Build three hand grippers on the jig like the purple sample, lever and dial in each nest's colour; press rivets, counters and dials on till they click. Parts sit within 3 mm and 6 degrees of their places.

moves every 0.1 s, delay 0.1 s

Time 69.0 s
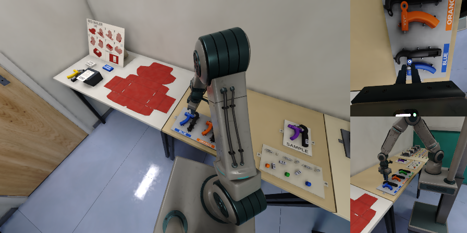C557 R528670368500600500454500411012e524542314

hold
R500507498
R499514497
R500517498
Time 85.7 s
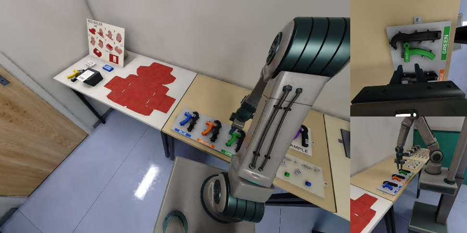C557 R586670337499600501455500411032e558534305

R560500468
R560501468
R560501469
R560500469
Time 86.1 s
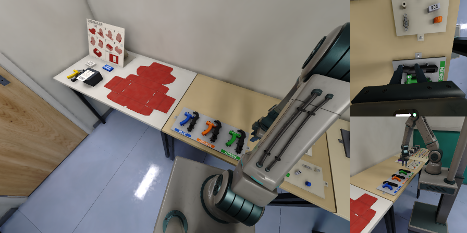C557 R611670324499600501455500411032e574535300

R559500468499500499500
R559500468
R560500469e535511484
R560500469
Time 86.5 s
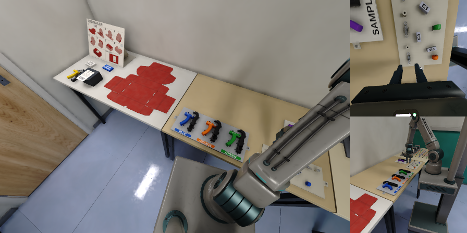C557 R636670311500600500455500411032e588538294

R560500468
R559500469
R559500469
R559500470
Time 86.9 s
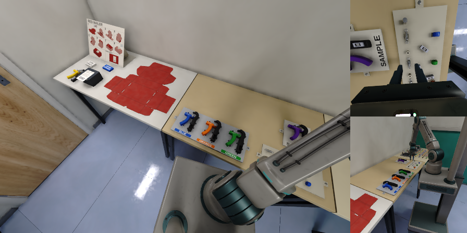C557 R662670298500600500454500411032e603544287

R556502471
R550506474499500500500
R533511483
R516514493
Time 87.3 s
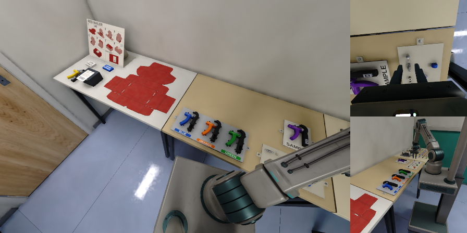C557 R684672286500600500454500411032e616555281

R504510499
hold
hold
R499500500
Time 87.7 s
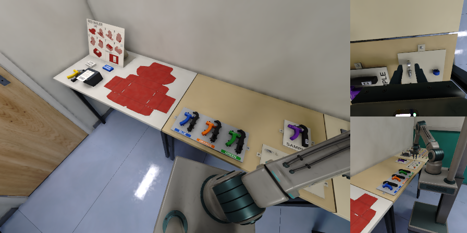C557 R686675285500600500454500411032e620559281

hold
hold
R500506500501500500491
R500512500
R500515499
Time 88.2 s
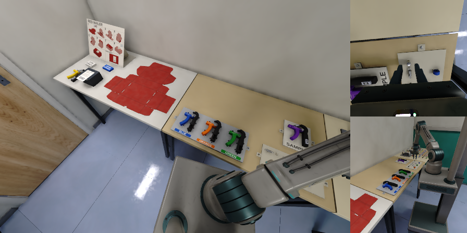C557 R686676285500600500454500411023e620559281

R501513500
R500510500
R500506500
hold
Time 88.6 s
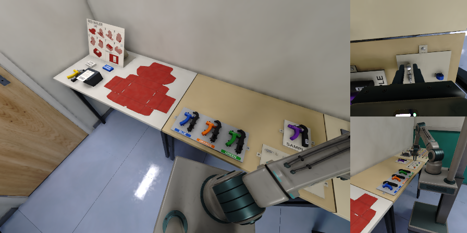C557 R686682285500600501454501411023e622563281

hold
R500500500500500500477
hold
hold
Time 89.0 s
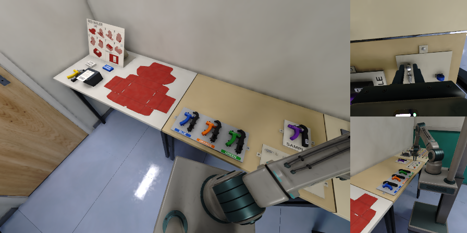C557 R686682285500600501454501411018e622563281

hold
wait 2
R500490500
R497480501
R482471509
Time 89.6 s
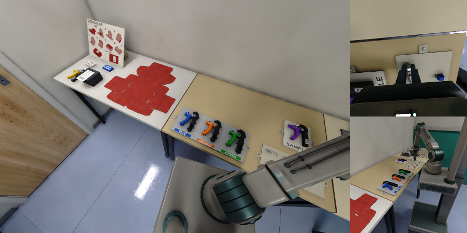C557 R686681285500600501454501411012e622562281

R465471518
R451480527
R442493531
R438500533
